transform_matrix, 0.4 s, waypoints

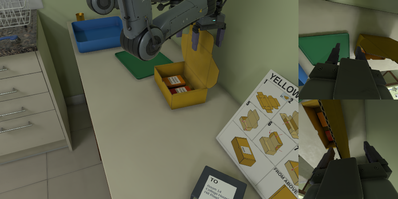R 400 -41 1036, 0 0 -100, 100 -3 0, 94. L 388 222 979, -1 -17 -98, -3 -98 17, 50. Base. Camera -82 -796 1461, 23 74 -63, 95 -31 -1
right matrix: 0.028 1.000 0.001 0.400 1.000 -0.028 -0.001 -0.041 -0.001 0.001 -1.000 1.036; gripper: 0.094
left matrix: 1.000 -0.029 -0.006 0.388 -0.030 -0.984 -0.174 0.222 -0.001 0.174 -0.985 0.979; gripper: 0.050
base: 0.000 0.000 0.000

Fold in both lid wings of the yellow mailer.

right matrix: 0.028 1.000 0.001 0.414 1.000 -0.028 0.000 -0.042 0.000 0.001 -1.000 1.028
left matrix: 1.000 -0.029 -0.005 0.388 -0.030 -0.984 -0.173 0.222 0.000 0.173 -0.985 0.979
